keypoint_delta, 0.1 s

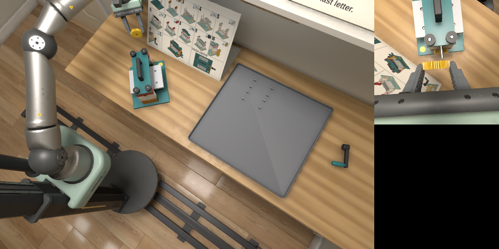R -321 768 654, 6 91 -42, -99 1 -12, 44. Base. Camera 958, -13 95 29, 99 14 0

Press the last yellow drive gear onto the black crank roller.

R483545519491494488516494488 B500500500
